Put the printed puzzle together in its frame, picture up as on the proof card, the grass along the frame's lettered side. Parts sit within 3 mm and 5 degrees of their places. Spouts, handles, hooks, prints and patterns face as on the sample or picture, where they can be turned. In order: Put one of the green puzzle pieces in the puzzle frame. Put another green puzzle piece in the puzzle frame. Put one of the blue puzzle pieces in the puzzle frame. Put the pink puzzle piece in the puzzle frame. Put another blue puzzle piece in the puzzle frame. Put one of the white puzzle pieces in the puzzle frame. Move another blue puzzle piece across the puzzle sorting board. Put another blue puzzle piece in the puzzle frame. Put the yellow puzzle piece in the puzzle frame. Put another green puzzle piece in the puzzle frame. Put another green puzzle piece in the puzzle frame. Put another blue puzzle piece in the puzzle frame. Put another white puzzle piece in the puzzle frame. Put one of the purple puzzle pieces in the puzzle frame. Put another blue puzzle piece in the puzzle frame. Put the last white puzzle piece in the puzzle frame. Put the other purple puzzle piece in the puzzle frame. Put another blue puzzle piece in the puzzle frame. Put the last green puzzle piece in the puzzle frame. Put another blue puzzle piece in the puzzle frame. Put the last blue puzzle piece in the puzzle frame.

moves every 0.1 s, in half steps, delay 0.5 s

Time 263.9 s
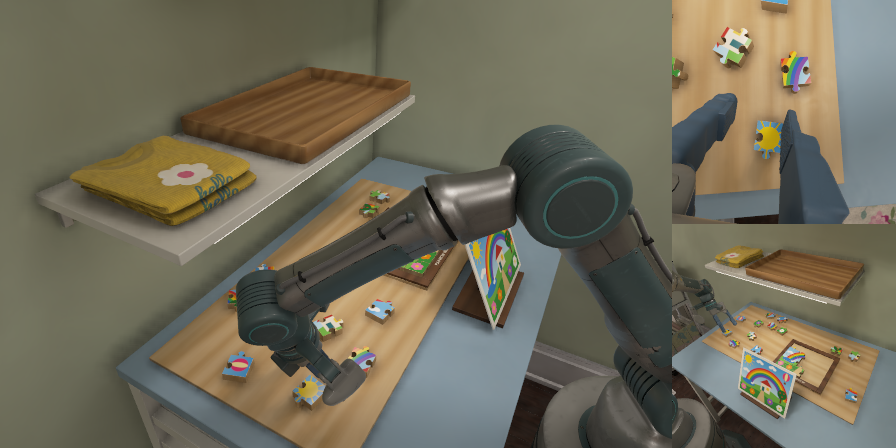C532 R494658377530589535573503431057e559557356

hold
hold
hold
R504496502
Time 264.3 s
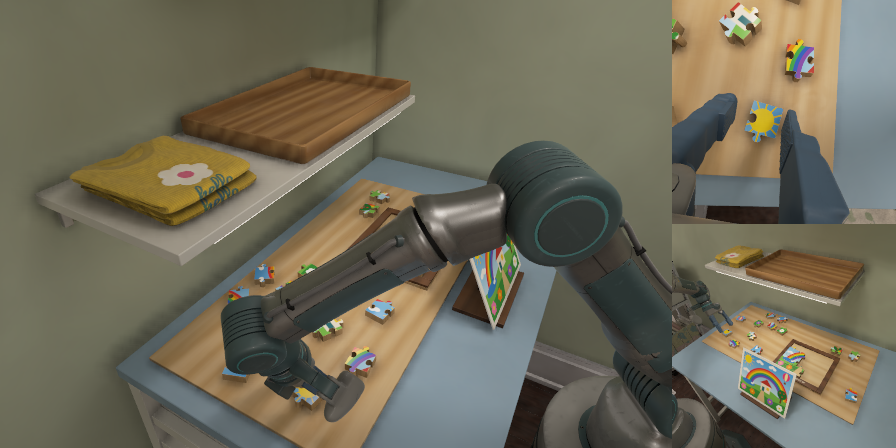C532 R493660375530588537577500436057e557559354

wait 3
R503508500
R503520500
R501526502
R501524502500500500500
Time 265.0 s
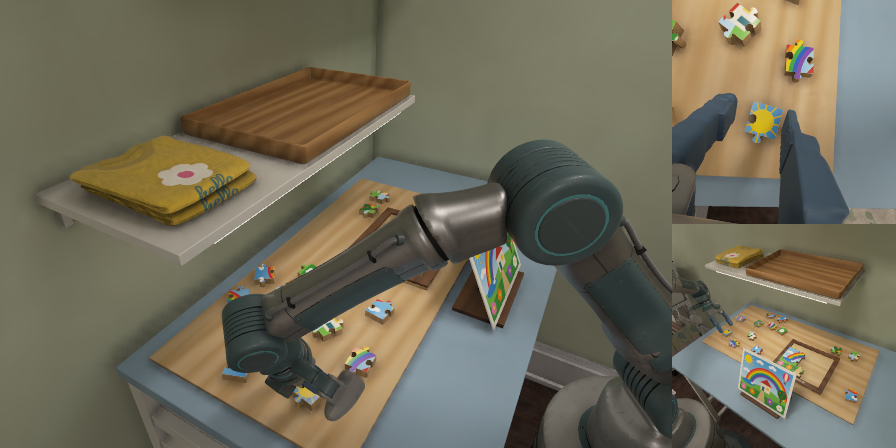C532 R493660375530588537577500436057e558558354

R503518500
R502512499
R502504499
hold
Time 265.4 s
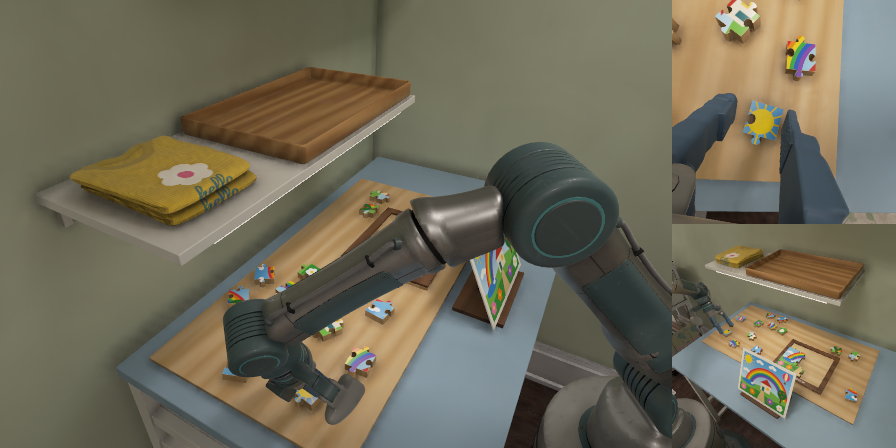C532 R493663375530588537577500436057e556560354

hold
R503496500500500500460
R503498500500500500460
R503498500500500500460
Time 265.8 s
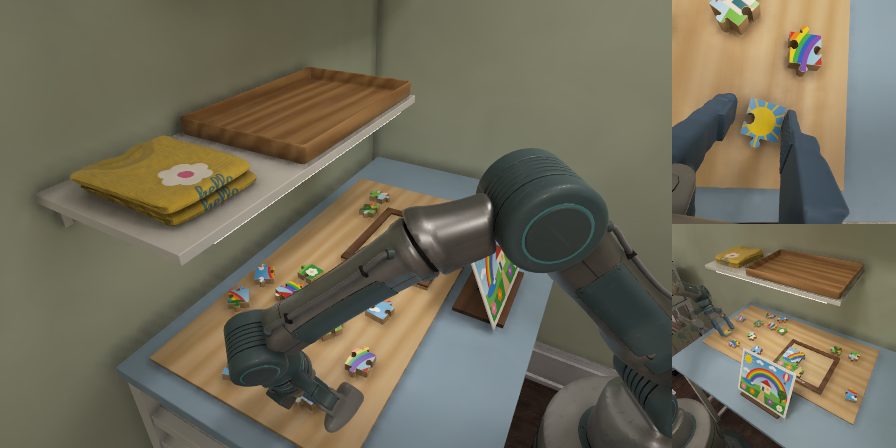C532 R493667375531588537577500436057e555561354

R503498500500500500460
R503496500500500500490
R503488500500500500490
R503480500500500500490
R503468500
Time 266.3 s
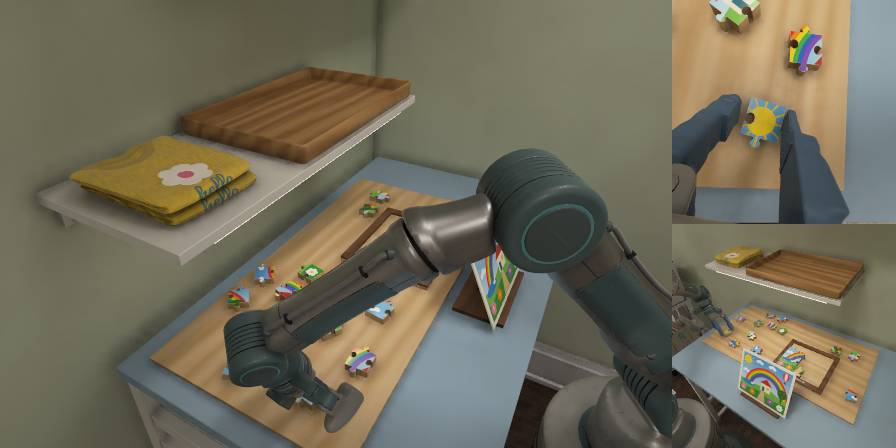C532 R493667375531588537577500436044e555561354

R503462503500504503500
R508466525500520513500
R513476552501538523500
R525484578498560532500
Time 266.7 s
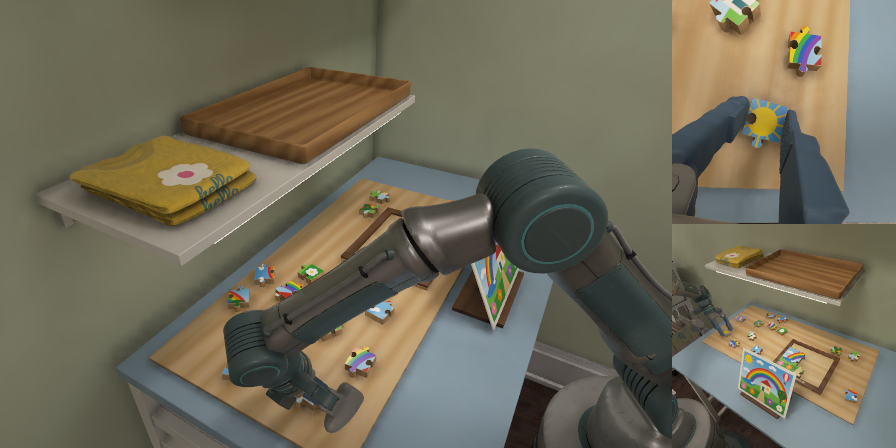C532 R493665375531588537577500436044e555560354

R535486591496576539500
R542486597493586541500
R544488594492588538500
R545490590487588534500
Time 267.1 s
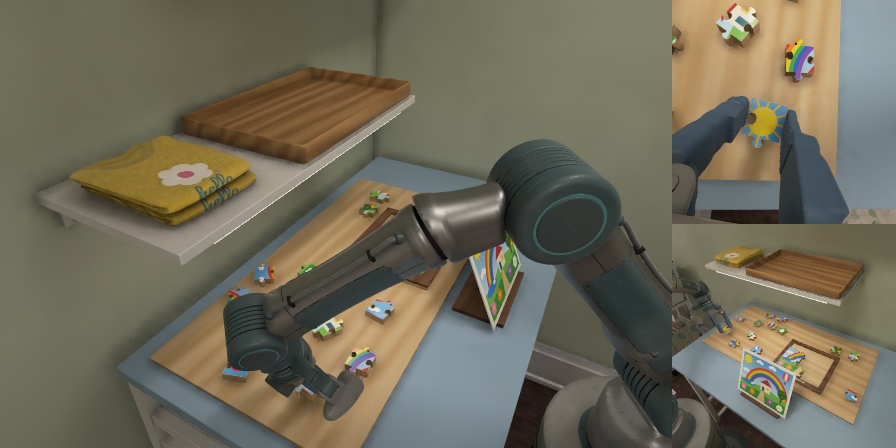C532 R494659381528590533567506426044e560556358

R546494589485590529500
R547494589481590523500
R545496590478590519500
R542496593474590515500
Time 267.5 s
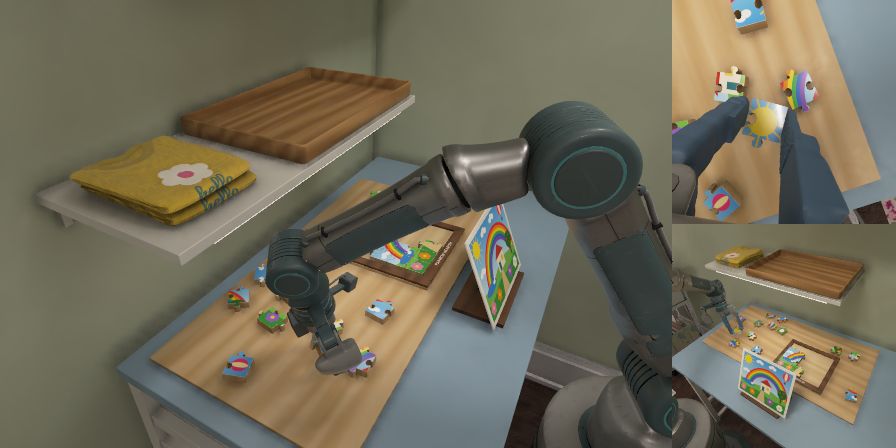C532 R502657400517598515511513401044e572549370

R540498597471590510500
R535498602470588505500
R529498605469588500500
R521500608466586494500
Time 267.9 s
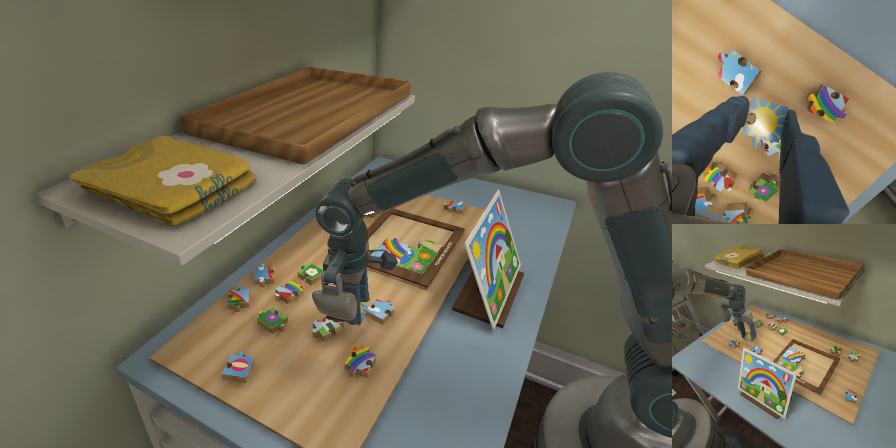C532 R510656416503600497455499411044e582546381

R511502615465586490500
R499502625464582487500
R488504630465578483500
R478504618472564482500
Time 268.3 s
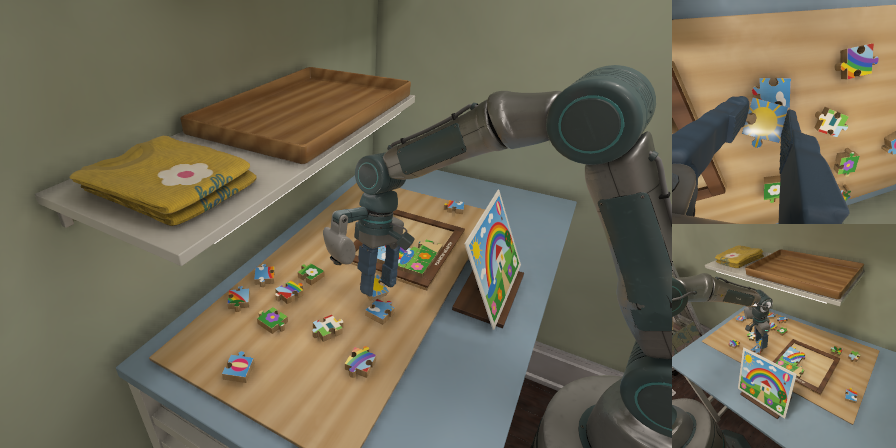C532 R518656437489597478411480459044e586549396

R472504595482546486500
R472502565492528490500
R475502539497516495500
R482500517501506497500
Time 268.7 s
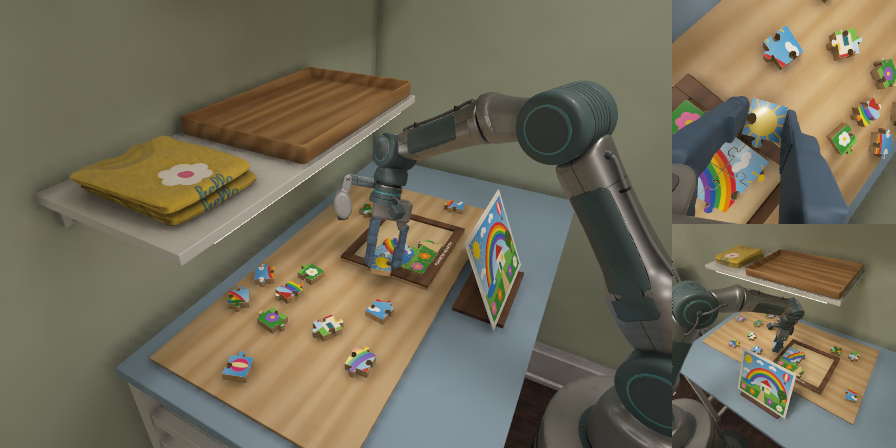C532 R519657462478590463404485522044e583564417

hold
hold
R500498496500500500500
hold
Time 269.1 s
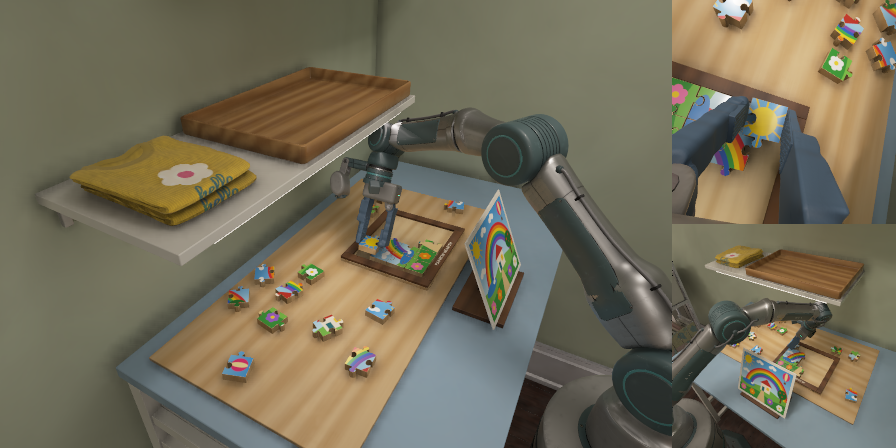C532 R514658481475588459414499551044e579579429

R500504496
R500508496
hold
R501502497
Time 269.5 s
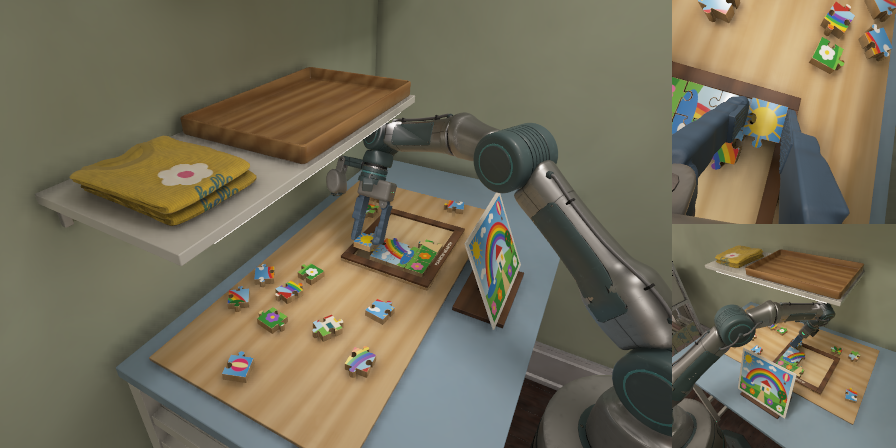C532 R513658482475588460415500553044e578580429

hold
hold
hold
hold
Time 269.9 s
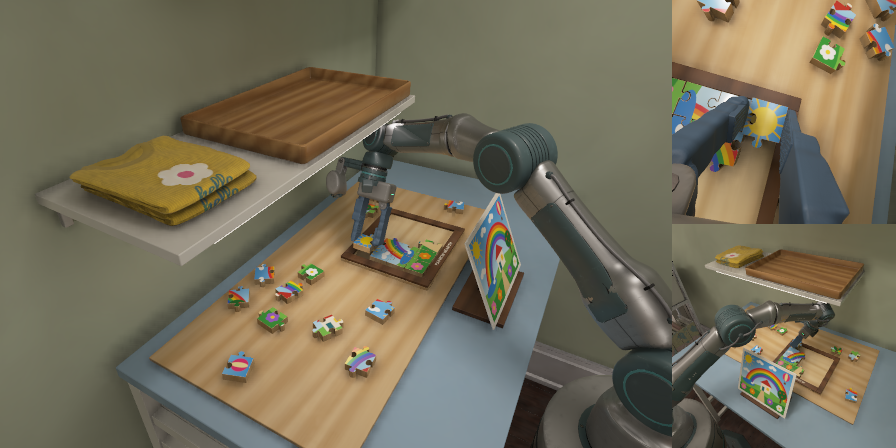C532 R512660482475588459415500553044e578581430

hold
R499496494
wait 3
R502500499
R503502498
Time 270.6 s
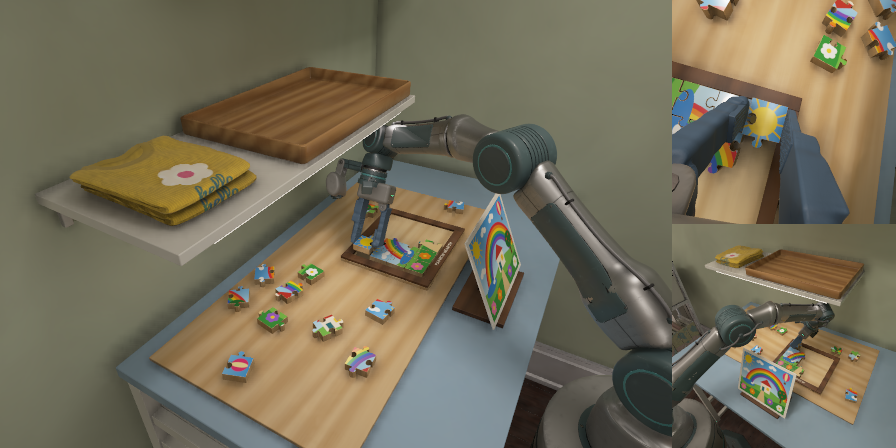C532 R512660481475588459415500553044e578580430

R503504498
R502502496
R502502499
R500502500500498500500
hold
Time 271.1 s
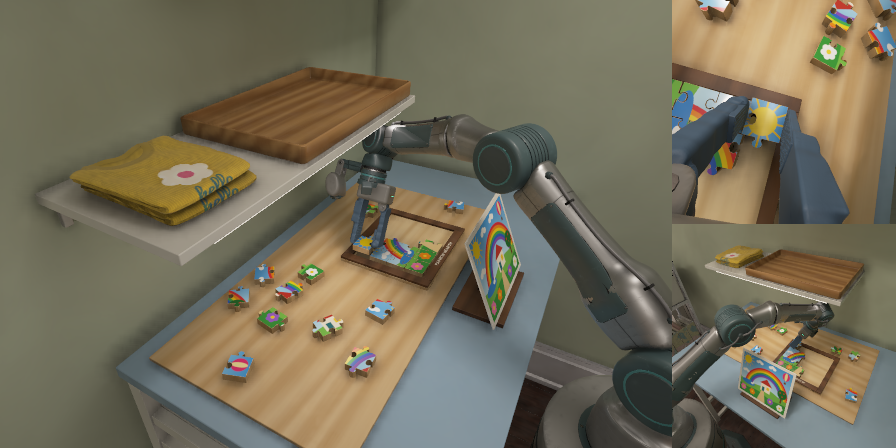C532 R513660481475588459415500553044e578580429

R499502498
R498502497
R500502496
R500506496
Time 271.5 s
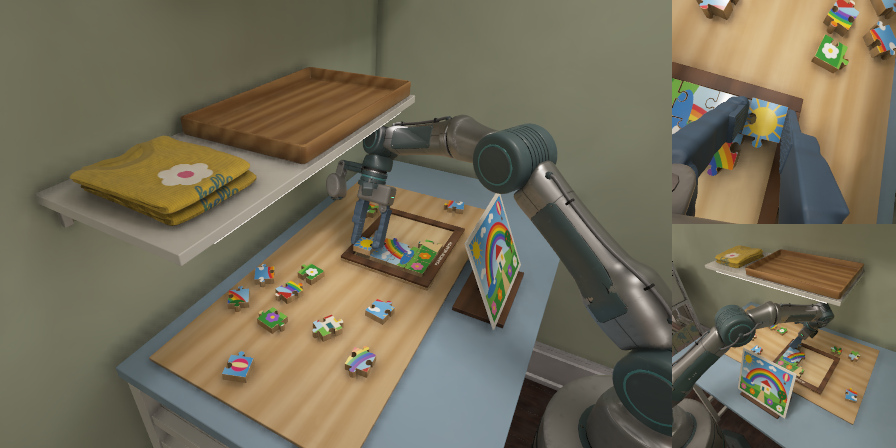C532 R513661482475588459415500552044e578581430

R501508497501502502500
R501510497
hold
hold
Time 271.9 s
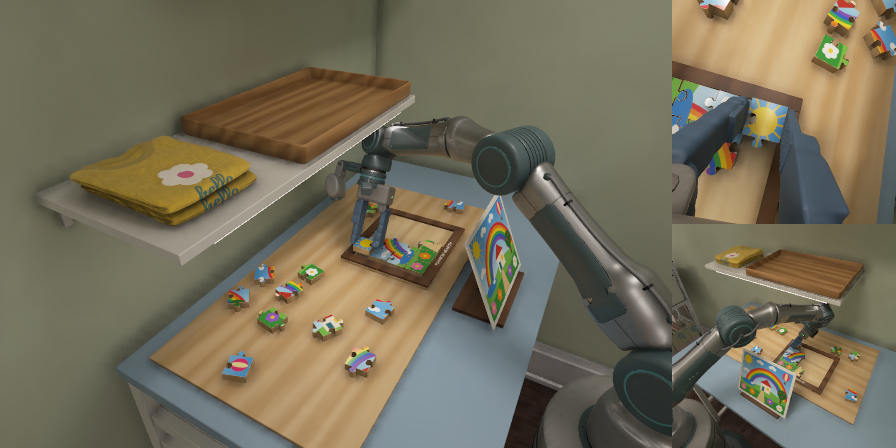C532 R512661482476588459414501552044e577581430

R501498497
R501490497500500500500
R501488497
hold
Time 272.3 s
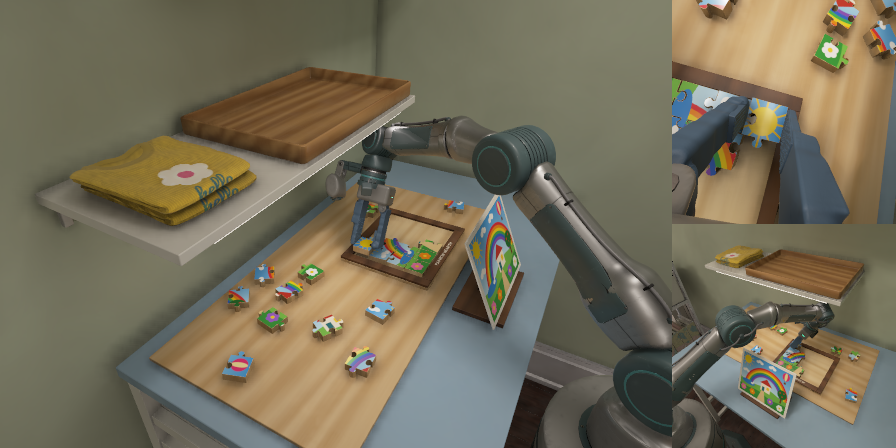C532 R512661482475588459415501553044e577581430

hold
hold
R501500497
R502502499501500502500
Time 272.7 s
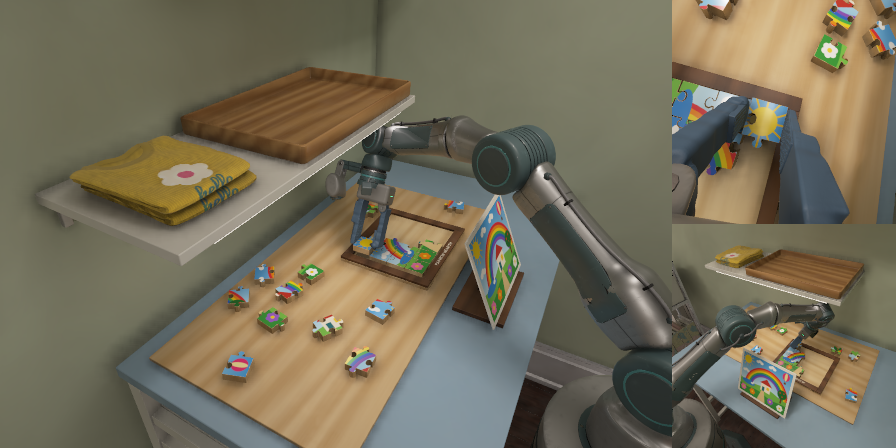C532 R512660482475588459415501553044e578581430

R502502499
R501500497
R500500496
R500502496
hold
